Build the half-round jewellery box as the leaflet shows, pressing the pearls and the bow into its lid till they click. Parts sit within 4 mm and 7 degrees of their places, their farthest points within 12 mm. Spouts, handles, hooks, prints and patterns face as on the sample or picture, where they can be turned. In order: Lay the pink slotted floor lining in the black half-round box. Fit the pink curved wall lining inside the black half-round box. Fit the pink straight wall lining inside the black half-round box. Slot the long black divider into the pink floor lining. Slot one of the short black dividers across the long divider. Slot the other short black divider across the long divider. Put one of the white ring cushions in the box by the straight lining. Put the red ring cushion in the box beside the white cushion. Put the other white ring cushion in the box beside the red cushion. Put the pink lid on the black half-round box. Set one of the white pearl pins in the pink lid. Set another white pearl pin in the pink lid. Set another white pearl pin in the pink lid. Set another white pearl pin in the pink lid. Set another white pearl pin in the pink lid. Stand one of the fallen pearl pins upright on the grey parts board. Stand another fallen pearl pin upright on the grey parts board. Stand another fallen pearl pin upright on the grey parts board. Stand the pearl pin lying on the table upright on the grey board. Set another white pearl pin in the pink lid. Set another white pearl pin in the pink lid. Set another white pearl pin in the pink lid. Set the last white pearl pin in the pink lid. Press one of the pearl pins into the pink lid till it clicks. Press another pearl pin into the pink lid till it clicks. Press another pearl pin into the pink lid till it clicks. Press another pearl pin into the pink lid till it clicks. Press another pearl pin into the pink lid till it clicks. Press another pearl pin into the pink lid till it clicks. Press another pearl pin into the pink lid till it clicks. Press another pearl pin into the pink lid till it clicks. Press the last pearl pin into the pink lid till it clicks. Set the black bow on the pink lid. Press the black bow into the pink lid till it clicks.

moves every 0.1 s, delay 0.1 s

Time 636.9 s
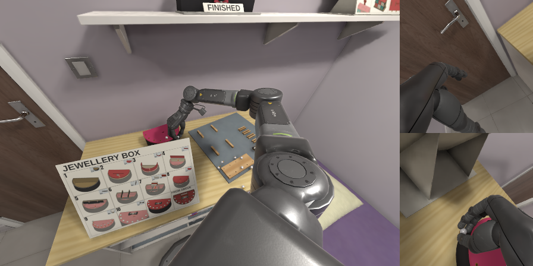C544 R468623372499600499422499437006t515536625i524555625m506557625r490541559l479540554e548562354 L316586270501600499536499407096t515513623i523396625m506394626r490460566l479461559e379556198 E453543

R450502508501492501500
R462507506501493500500
R474513504501495500500
R488515502
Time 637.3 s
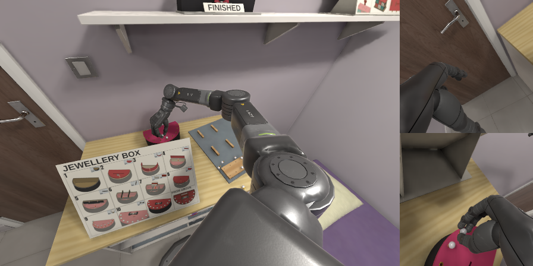C544 R451624374498600499429498430006t515536625i524555625m506557625r490541559l479540554e531565354 L316586270501600499536499407096t515513623i523396625m506394626r490460566l479461559e379556198 E453543

R497512500
R502507500
hold
R501500500
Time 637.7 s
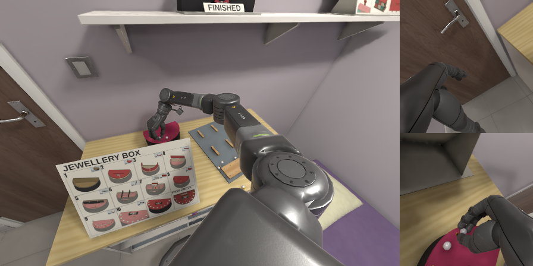C544 R448629375499600499430499428006t515536625i524555625m506557625r490541559l479540554e525567353 L317586270501600499536499407096t515513623i523396625m506394626r490460566l479461559e379556198 E453543

hold
hold
R501499499
hold
hold
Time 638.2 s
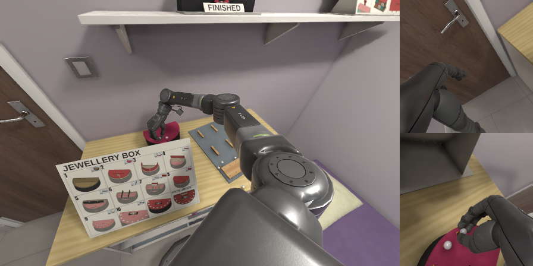C544 R448630375499600500430499428006t515536625i524555625m506557625r490541559l479540554e525568353 L316586270501600499535499407096t515513623i523396625m506394626r490460566l479461559e379556198 E453543

hold
hold
R502499499
hold
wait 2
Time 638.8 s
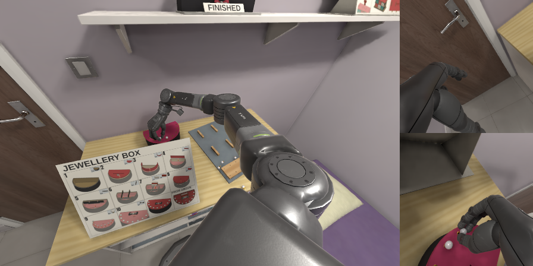C544 R448630375499600499430499428006t515536625i524555625m506557625r490541559l479540554e526568353 L316586270501600499535499407096t515513623i523396625m506394626r490460566l479461559e379556198 E453543

hold
Rt500506498
hold
hold
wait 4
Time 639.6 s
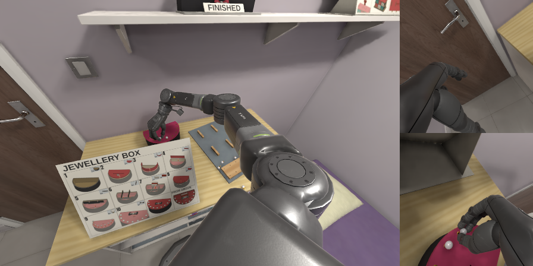C544 R448630375499600499430499428006t515536624i524555625m506557625r490541559l479540554e526568353 L316586270501600499535499407096t515513623i523396625m506394626r490460566l479461559e379556198 E453543

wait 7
R501501499502500501500
R501503499503500502500t500511497i499496499m499495498
R502505499t500516494i499493498m499492496r500501499l500501499
R502505499r500501498l500501498
R503506499m500491496
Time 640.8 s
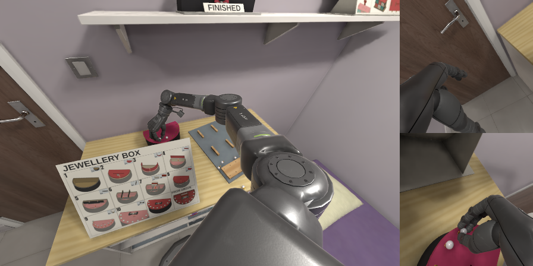C544 R448631375497600502430499428004t515537624i524554625m506557625r490542559l479541553e527568354 L316586270501600499535499407096t515513623i523396625m506394626r490460566l479461559e379556198 E453543

R503506499r499501498l500501498
R503506499t501514495
R502504499
R501501499
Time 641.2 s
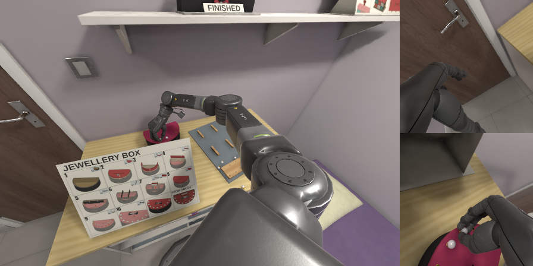C544 R448632375496600502430499428003t515538624i525553625m506558625r490543557l478542551e527569354 L316586270501600499535499407096t515513623i523396625m506394626r490460566l479461559e379556199 E453543

R500498500
hold
hold
hold
